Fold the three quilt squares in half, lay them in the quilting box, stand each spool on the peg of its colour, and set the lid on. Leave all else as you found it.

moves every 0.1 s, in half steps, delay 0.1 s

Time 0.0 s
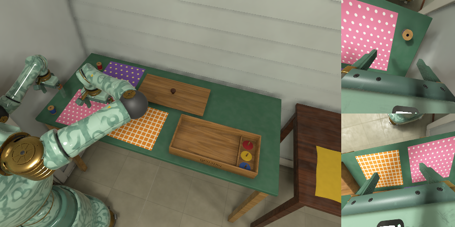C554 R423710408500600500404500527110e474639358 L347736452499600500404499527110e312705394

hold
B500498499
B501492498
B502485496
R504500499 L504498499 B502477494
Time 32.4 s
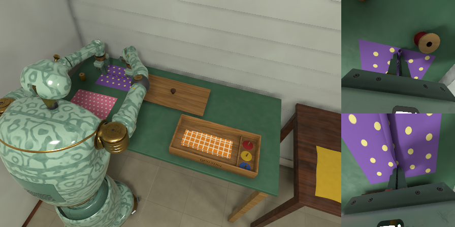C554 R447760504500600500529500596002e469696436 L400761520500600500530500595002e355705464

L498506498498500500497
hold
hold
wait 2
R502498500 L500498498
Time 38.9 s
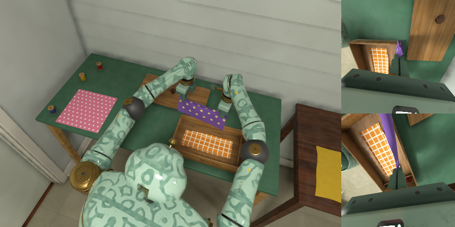C554 R565715404500600499548501587002e575670332 L522716429500600500549500587002e466682388

hold
hold
hold
hold
hold
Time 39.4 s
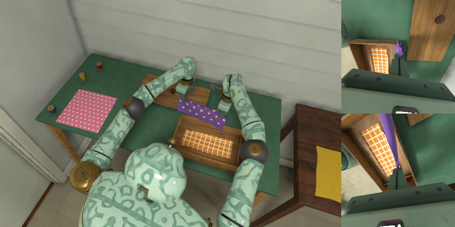C554 R566715404500600499549501587002e575670332 L522716429500600500549500587002e466682388

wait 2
R511498493500496500500 L508498488500496500500
R526498488500492500500 L518498473500492500500
R546500477500486500500 L534500451500486500500
R561502472500480500500 L547502436500480500500
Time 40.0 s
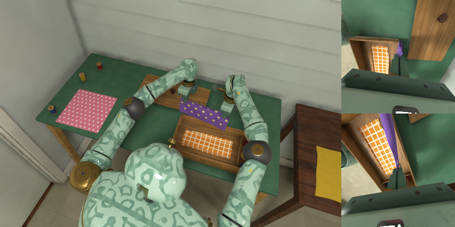C554 R571715401500600499543501590002e579669330 L526716424500600500544500590002e467682388

R563512471500480500500 L547512436500480500500
R552526476500484500500 L539528446500482498500
R531550483500490500500 L521550466
R514566489 L508566482498496498500
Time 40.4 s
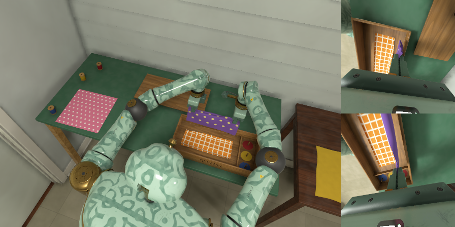C554 R582721396500600500532500595002e588672324 L534722413500600501532499595002e469685388

R498568484 L498568482498498500500
R489562472 L491562471
R486552458 L484552458
R483546451 L483546451
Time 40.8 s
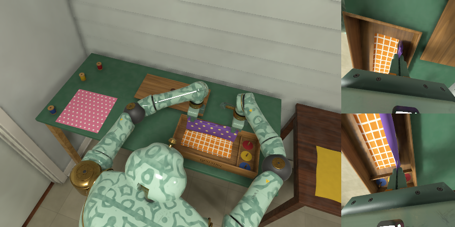C554 R581735391500600500532500595002e596678320 L533736407500600500532500595002e464694390

R482546447 L482546449
R482548449 L482548449
R482550449 L483550451
R483548451 L484550450
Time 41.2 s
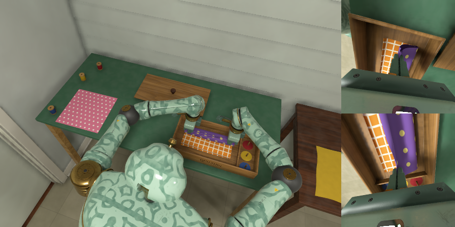C554 R578744382500600500532500595002e602682314 L530745397500600500532500595002e459700392

R483546453 L483548453
R484542457 L486542456
R488534466 L488532466
R493520477500498500500 L491522478
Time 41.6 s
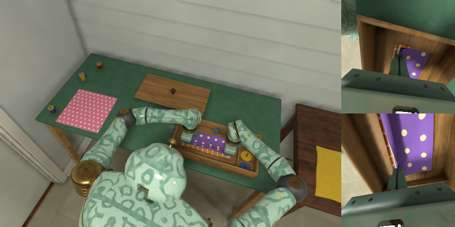C554 R574754372500600500532500595002e607688307 L527756387500600500532500595002e455707392

R495510489
R499502496 L499502496
hold
hold
R500498500500500500518 L500498500500500500518
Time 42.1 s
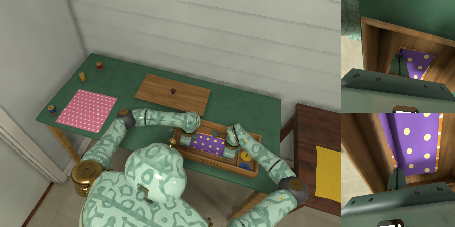C554 R574756370500600500531500595002e608689306 L526757386500600500532500595002e455708392

hold
hold
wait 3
L500498498
R496496493 L496496493
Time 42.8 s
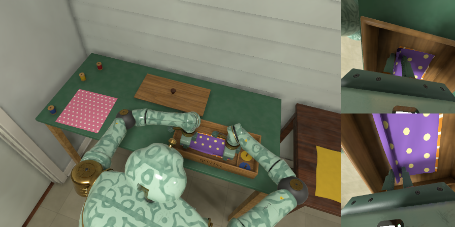C554 R574756370500600500531500595020e608689307 L526757386500600500532500595020e455708392

R495490489 L495490489
R494474485 L494474485
R494454485500502500500 L494454485e499472504
R494430491 L494430493e499456506
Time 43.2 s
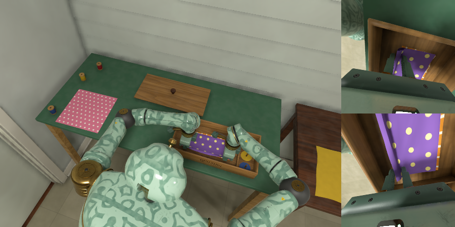C554 R573752368500600500531500595020e609686304 L526753384500600500532500595020e454704393

R493416504500504500510 L496416509500502500510
R482428519500510500500 L492428535500510500500
R469450534500518500523 L485448561500520500514
R453476546500528500500 L476472583500528500500
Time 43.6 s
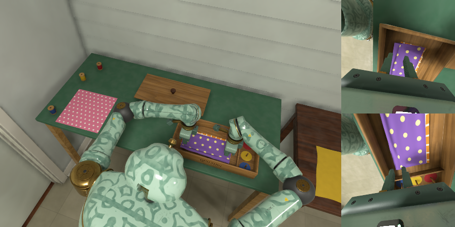C554 R570737370500600500537500593020e606679308 L524738388500600500536500593042e453695394

R444492552500534500537 L471488599502532500513
R440498553500534500500 L471496605502534500500
R440498553500534500512 L471498607502536500513
R442500550502534500500 L470498603502534500500
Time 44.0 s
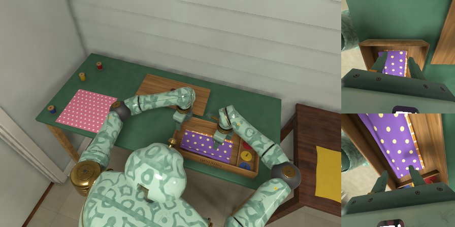C554 R559735381500600499558501582069e595679320 L519735409500600500558500582069e450698395

R445500547502532500505 L472498595502532502504e515516494
R459498536502524500500 L480498572502524502500
R474498522502514500500 L488500546502516500500
R488498509502506500500 L495498522
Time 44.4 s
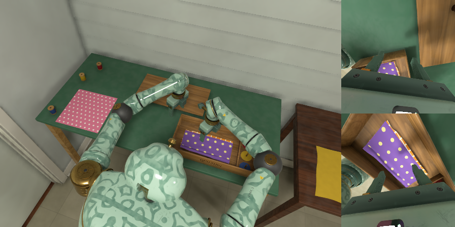C554 R548735390500600500573500568074e586680328 L513735427500600499573501568073e452700394

hold
hold
L500500498
hold
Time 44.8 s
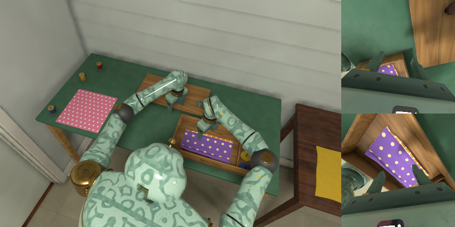C554 R547735391500600500575500567074e586680328 L513735429500600500574500567073e453700394

R500500498 B502506507
B504516519
L494500501500500500500 B506527533
B508536545
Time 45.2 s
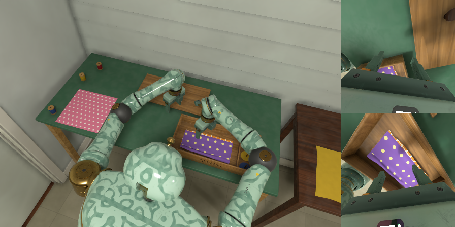C554 R540735396500600501572500569074e578680338 L504735433500600500572500570073e441700397

B510545556
B511552564
L498498500 B512557570
R496498499500500500500 B512560573
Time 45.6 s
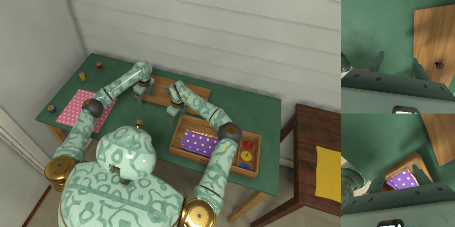C554 R500735418500600500559500581074e545680369 L458735448500600500559500581073e400700401

B512560574
B511558571
B511552564
B510546556
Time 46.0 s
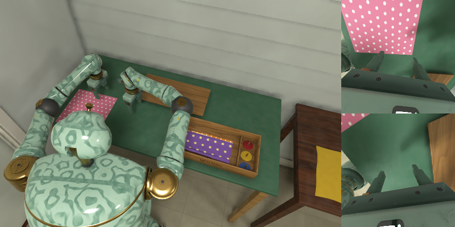C554 R445735434500600500540500592074e501680396 L398735455500600500540500592073e352700397

L503498497 B508537546
B506527533
B504516520
hold
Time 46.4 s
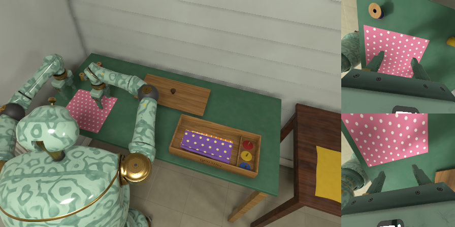C554 R412735438500600500529500596074e477680406 L363735453500600500528500596073e329700392

hold
hold
hold
hold
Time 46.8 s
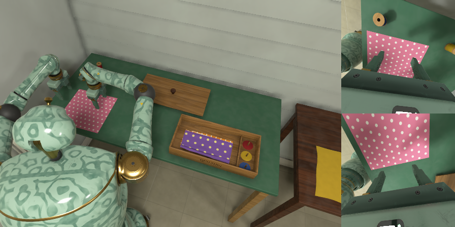C554 R411735439500600500528500596074e477680406 L362735453500600500528500596073e329700391

hold
hold
R500520498 L500520500
R498544498 L498546500
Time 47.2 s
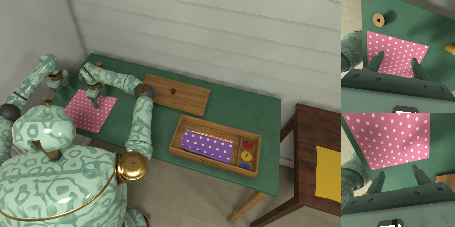C554 R411735439500600500528500596074e477681406 L362735453500600500528500596073e329701391

R496570499 L498576502
R495584497 L498588502
R497582497 L500584500
R500568498 L500568500500500500500
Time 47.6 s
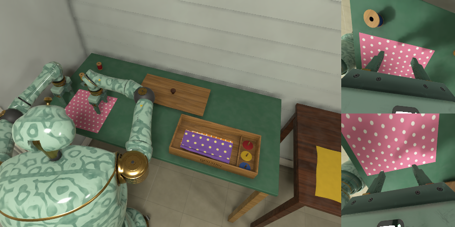C554 R410751438500600500528500596074e476691407 L361752453500600500528500596073e330711390

R500544498 L500544498
R500528498 L500526498
R500512498 L500512500
R500504498
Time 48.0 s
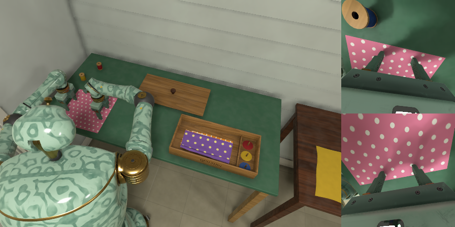C554 R410760438500600500528500596074e476695407 L361761454500600500528500596073e331715389

R500504498500500498500
hold
hold
hold
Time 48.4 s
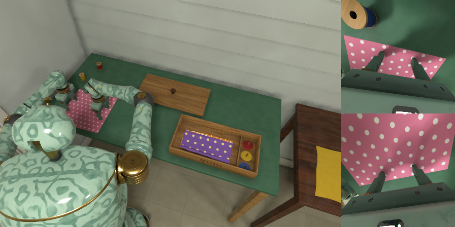C554 R410760438500600500528500596074e475694407 L361761454500600500528500596073e331715389

L500502498
R500504498498500500500 L500504498
hold
L500506500
hold
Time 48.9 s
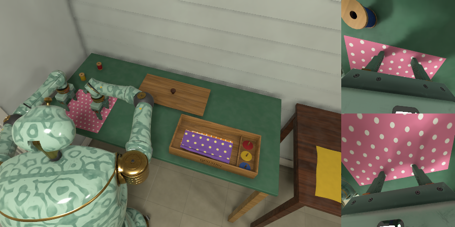C554 R410760438500600500528500596074e475695407 L361761454500600500528500596073e331715389

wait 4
R500504498500500500492 L500506498498500500492
hold
R500504498498500500492
L500506498500500500492
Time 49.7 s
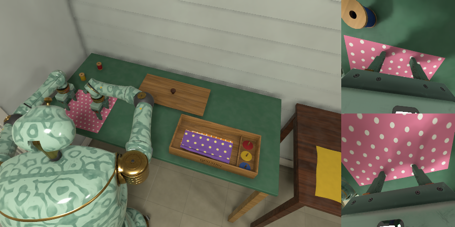C554 R410760438500600500528500596074e475695407 L361761454500600500528500596066e331715389

hold
R502506500500500500492 L500506498498500500492
hold
R502504500500500500492 L500506498500500500492
